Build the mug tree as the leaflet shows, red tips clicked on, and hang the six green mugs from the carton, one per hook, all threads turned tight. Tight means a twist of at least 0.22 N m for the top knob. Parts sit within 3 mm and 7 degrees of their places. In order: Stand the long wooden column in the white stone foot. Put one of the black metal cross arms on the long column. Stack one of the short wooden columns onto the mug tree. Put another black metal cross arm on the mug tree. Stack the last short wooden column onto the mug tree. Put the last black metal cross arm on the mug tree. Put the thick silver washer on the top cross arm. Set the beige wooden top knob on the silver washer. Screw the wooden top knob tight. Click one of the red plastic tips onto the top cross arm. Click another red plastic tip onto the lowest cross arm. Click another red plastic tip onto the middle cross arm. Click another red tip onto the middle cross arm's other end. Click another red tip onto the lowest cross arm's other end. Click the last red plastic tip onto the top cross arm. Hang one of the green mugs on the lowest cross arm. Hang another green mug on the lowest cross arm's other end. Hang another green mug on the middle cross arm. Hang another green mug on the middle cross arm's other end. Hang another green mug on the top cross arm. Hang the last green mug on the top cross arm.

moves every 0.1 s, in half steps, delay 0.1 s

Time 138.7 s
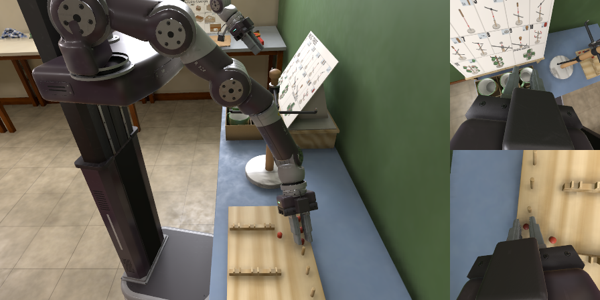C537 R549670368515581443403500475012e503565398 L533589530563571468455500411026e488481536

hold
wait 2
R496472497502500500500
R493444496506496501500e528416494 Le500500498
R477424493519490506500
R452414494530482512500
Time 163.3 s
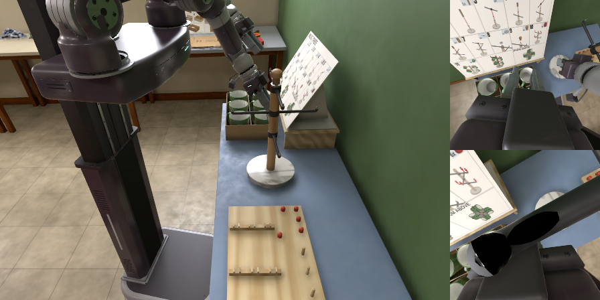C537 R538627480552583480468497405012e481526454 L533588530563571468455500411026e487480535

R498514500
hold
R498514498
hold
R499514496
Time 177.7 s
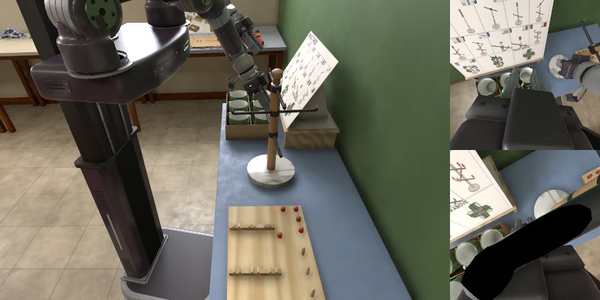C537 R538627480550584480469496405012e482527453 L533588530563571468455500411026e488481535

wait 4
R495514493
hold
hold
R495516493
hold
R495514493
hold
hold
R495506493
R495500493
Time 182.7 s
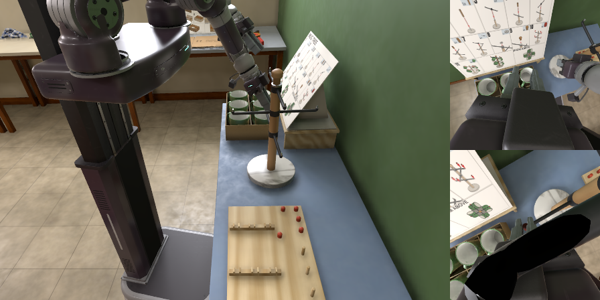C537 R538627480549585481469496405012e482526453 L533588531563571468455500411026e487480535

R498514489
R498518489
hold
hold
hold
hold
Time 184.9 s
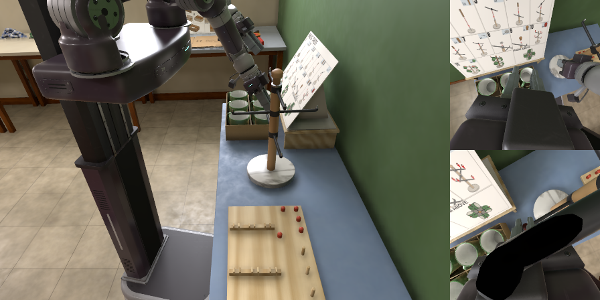C537 R538626480550584480469496405012e482525453 L533589531563571468455500411026e487480535

hold
hold
R500498500
hold
hold
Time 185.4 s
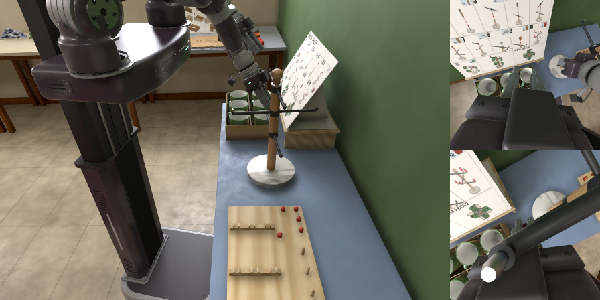C537 R538624479549584479469495405012e482524453 L533588531563571468455500411026e487481535

R478484499500488510500
R456468503502474521500
R446446505508458528500
R446432503513448533500
R460418498523440527500
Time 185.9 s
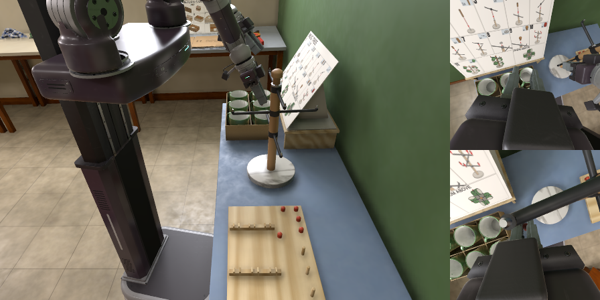C537 R531619480542590489487494401012e481511451 L533589531563571468455500411026e488481535

R477416491532436515500
R493418484535440497500
R497422483536446483500
R499432484530454472500
R505438485524460462500e446504417 Le499502504
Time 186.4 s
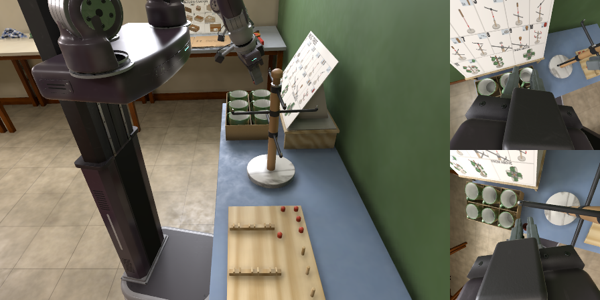C537 R526597478531589532539519410012e480487433 L533589530563571468455500411026e488481535

R512442484520466455500e449512430 Le501502504
R521448488513472450500
R528456496507478448500e470518467
R533474509505486458500e499518496 Le501500504
R539490520504492472500
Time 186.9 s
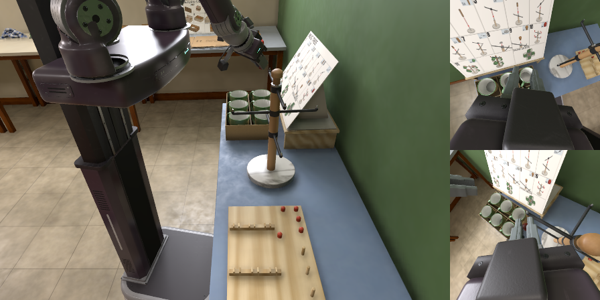C537 R530583476549566557570509429012e468490416 L533588530563571468455500411026e488480536

R535504528
R526508524501500496500
R512506513
hold
hold
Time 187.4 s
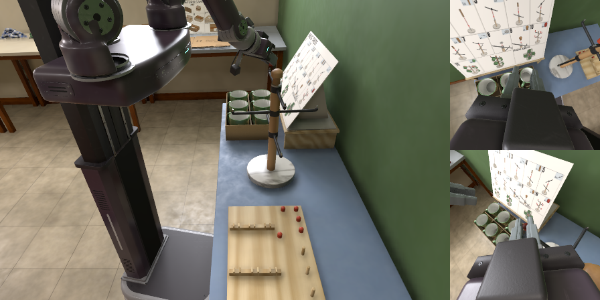C537 R538583482555559559573500432012e472495419 L533589531563571468455500411026e488480536

hold
hold
R498500500500500498500
R496502499506500493500
R494504499511500488500
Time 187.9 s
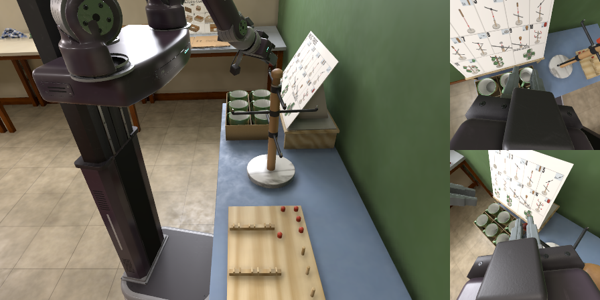C537 R538583482555559559573500432012e472495420 L533588530563571468455500411026e488480536

R493504496513500488500e503516505
R495502497510500490500e507512508
hold
R496502499502500498500
hold
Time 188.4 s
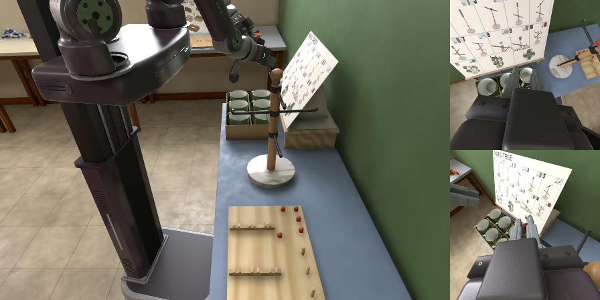C537 R537585482560549564573500432012e472498420 L533588530563571468455500411026e488480536

R498498498
hold
R498502498
R496506497
R496506497
R498508498
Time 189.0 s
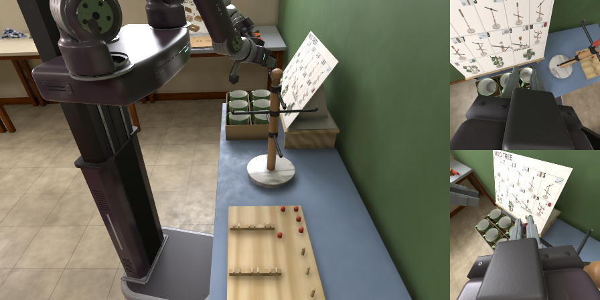C537 R536585482560549564573500432012e472499420 L533588530563571468455500411026e488480536

R496508497
R496508497
hold
hold
hold
R498508498
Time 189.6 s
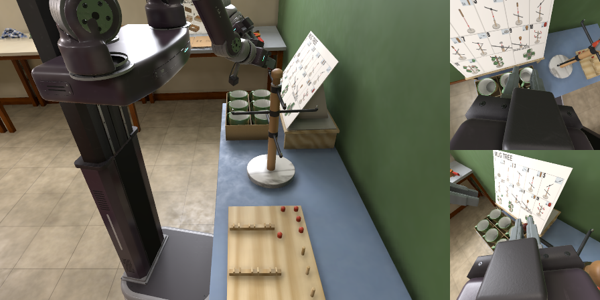C537 R536586482560547564573500432012e473500420 L533588530563571468455500411026e488480536

R498512498
R498514498
hold
R498514498
hold
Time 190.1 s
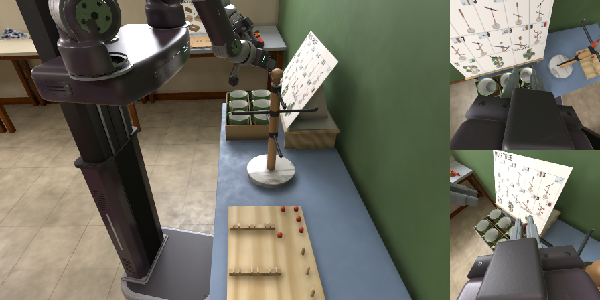C537 R536586482560547564573500432012e473500421 L533588530563571468455500411026e488480536

R498514498
R496510497
R496512497
R498514498
R498516498
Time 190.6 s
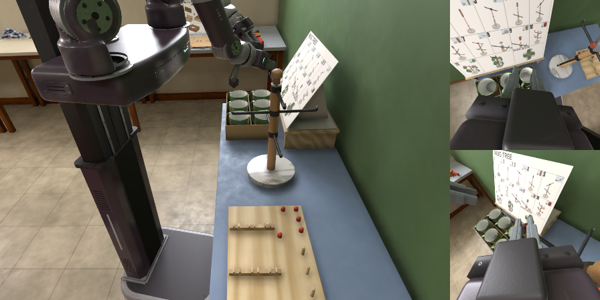C537 R536587482560547564573500432012e473501421 L533588530563571468455500411026e488480536

hold
hold
R497516495
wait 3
R497510495
R497506495497500504514
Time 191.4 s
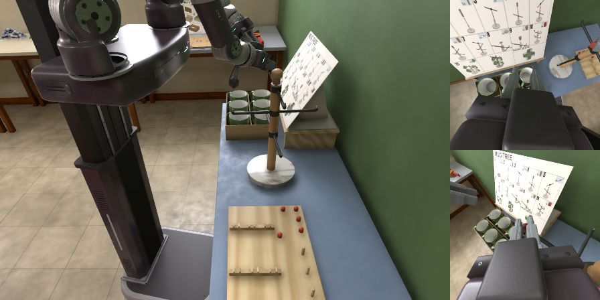C537 R536587482560546565573500432012e473501421 L533588530563571468455500411026e488481536

R496504497
hold
hold
R497496495
R487482485e497478495 Le500502500
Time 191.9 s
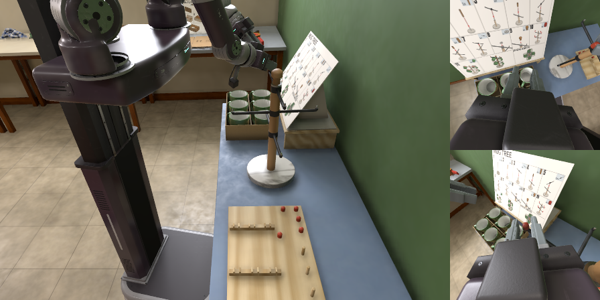C537 R536588481560548564573500432026e473501421 L533588531563571468455500411026e488480536

R477470473500502502500e490458490 Le500502498
R468478457496506507500
R463502441493510515500
R457532422491516523500
R457554405488520526500
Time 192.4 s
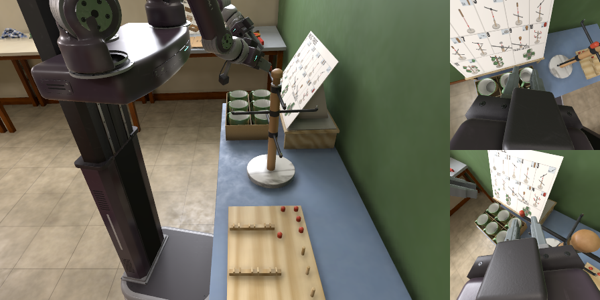C537 R529585471559555559569503428026e470493417 L533588530563571468455500411026e488480536

R465568393486524528500
R477576387484526527500
R490578390484528525500
R501582390483528523500
R510584396486528519500e558540488 Le500500498
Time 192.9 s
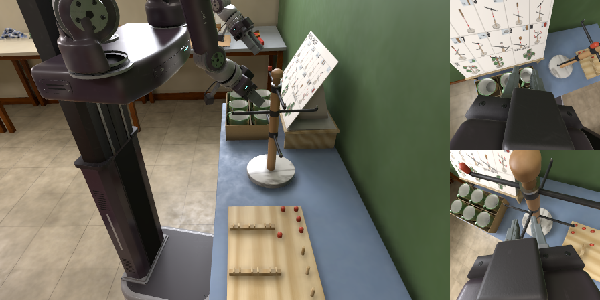C537 R523604444555574539551507414026e473494412 L533588530563571468455500411026e488480536

R513592399487528516500
R515596407489526514500
R517598410490526510500
R520596412491528506500
R526596414493528503500
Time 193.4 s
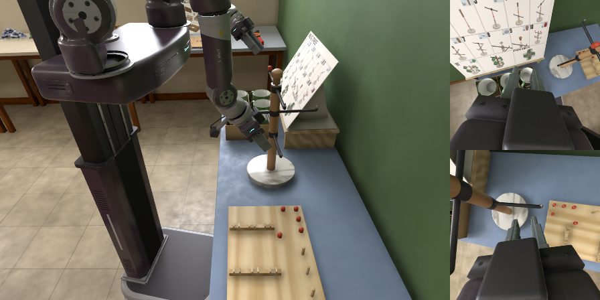C537 R528629420551584519529504404026e486509406 L533588531563571468455500411026e488480536

R538592416494530499500
R549588420495532495500
R548582435497528493500
R542576447499526494500
R525558468499516494500
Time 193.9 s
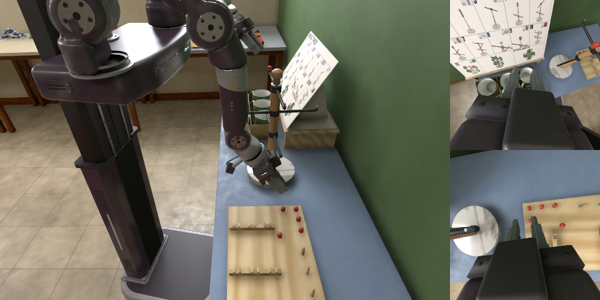C537 R540653401555583503504501400026e494534398 L533588530563571468455500411026e488481536

R507540487
R499520496498502498500
hold
hold
R498500498
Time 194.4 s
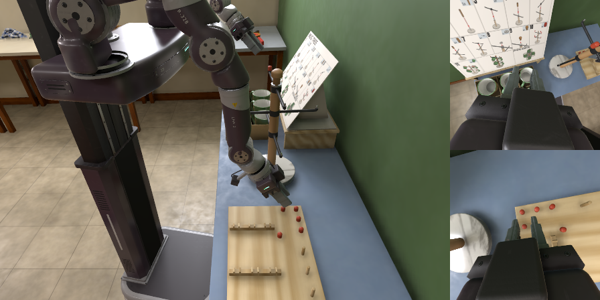C537 R542660398557582500499500400026e494544397 L533588531563571468455500411026e488481536

R498504500
R501520504500500498500
R502536511501500496500
R500540508
R499536504
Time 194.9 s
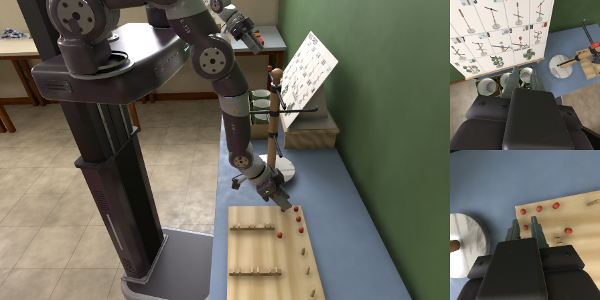C537 R542666399558581500499500400026e494549397 L533588530563571468455500411026e488481536

R498524500
R496512499
hold
R498500500500500500474
hold
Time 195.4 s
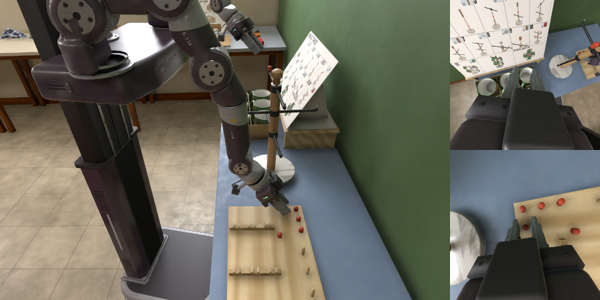C537 R542670400559581500499500400026e493556398 L533588530563571468455500411026e488481536

hold
hold
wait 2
R496474499
R491446504498498498500
R478426518495494497500
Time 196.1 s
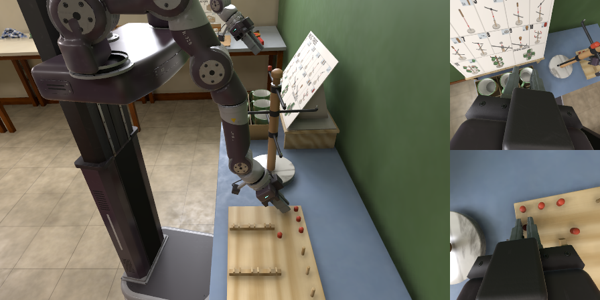C537 R542669400558581500499500400012e493554398 L533589530563571468455500411026e488481536

R460420533491490496500
R451406549490490498500
R451400559492492500500
R458394565494494501500
R465392568496494501500
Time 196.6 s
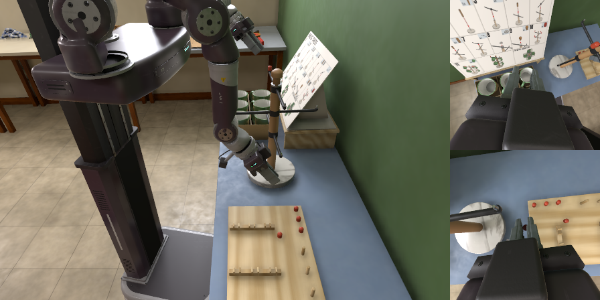C537 R533646409560580498506494400012e490530408 L533589531563571468455500411026e488481536

R471390572498494500500
R476390575500494498500
R483392580500492498500
R486400587503492496500
R487420600505490497500
